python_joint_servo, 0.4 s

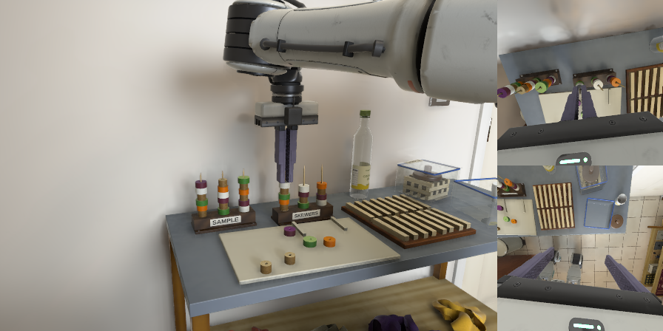R joints 126 31 -99 96 -59 97 -116, 419 -129 299, 0 0 -100, 0 -100 0, 128. L joints 96 34 -99 59 97 -87 35, 595 294 108, 0 0 -100, 18 -98 0, 8. Torso joints 286. Base. Camera -153 477 343, 96 -13 -26, -14 -99 -1
right.servo_j([2.192, 0.548, -1.736, 1.674, -1.031, 1.685, -2.029])
right.gripper.move(0.128)
left.servo_j([1.668, 0.600, -1.735, 1.034, 1.695, -1.518, 0.603])
left.gripper.move(0.008)
torso.move(0.286)
base.move(0.000, 0.000, 0.000)

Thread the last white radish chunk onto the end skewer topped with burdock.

right.servo_j([2.197, 0.548, -1.733, 1.673, -1.027, 1.689, -2.028])
left.servo_j([1.678, 0.622, -1.728, 1.083, 1.689, -1.531, 0.631])
left.gripper.move(0.016)
torso.move(0.285)
